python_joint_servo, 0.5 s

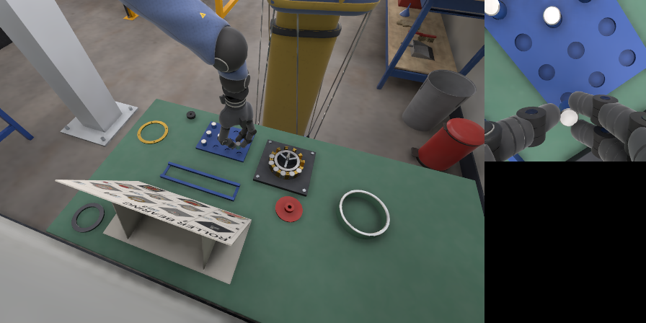R joints 88 47 -121 123 -63 -19 35, 547 -249 78, 0 0 -100, -60 80 0, 8, tips 0 -16 176, 15 12 178, -15 17 178. Torso joints 913. Base. Camera 1049 -172 707, -56 -6 -83, -12 99 0
arm.servo_j([1.529, 0.816, -2.108, 2.144, -1.092, -0.327, 0.613])
arm.gripper.move(0.008)
arm.move_thumb(0.000, -0.016, 0.176)
arm.move_index(0.015, 0.012, 0.178)
arm.move_middle(-0.015, 0.017, 0.178)
torso.move(0.913)
base.move(0.000, 0.000, 0.000)

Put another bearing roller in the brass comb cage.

arm.servo_j([1.567, 0.603, -2.046, 2.120, -1.158, -0.249, 0.497])
arm.gripper.move(0.000)
arm.move_thumb(0.000, -0.013, 0.175)
arm.move_index(0.015, 0.011, 0.177)
arm.move_middle(-0.015, 0.014, 0.177)
